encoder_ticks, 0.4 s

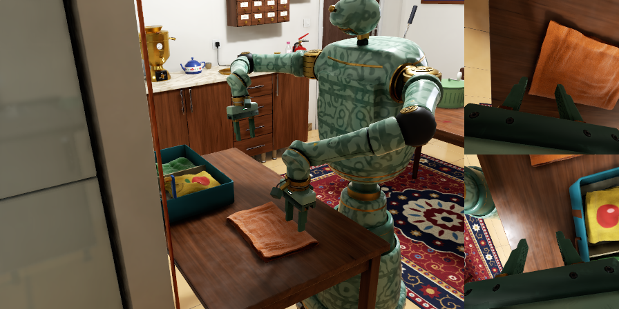R joints 94 64 -91 124 120 -95 -1, 392 -238 992, 0 16 -99, 100 0 0, 50. L joints 94 42 -110 96 110 -77 75, 488 214 884, -1 -7 -100, -1 -100 7, 49. Torso joints 342. Base. Camera 1090 1031 1520, -41 -83 -38, -88 47 -5
3113,2773,1011,3461,3415,965,2035,50,3116,2527,798,3136,3302,1169,2901,49,342,0,0,2048

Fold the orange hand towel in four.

3113,2773,1011,3461,3415,965,2035,50,3081,2506,802,3094,3283,1191,2864,49,342,0,0,2048
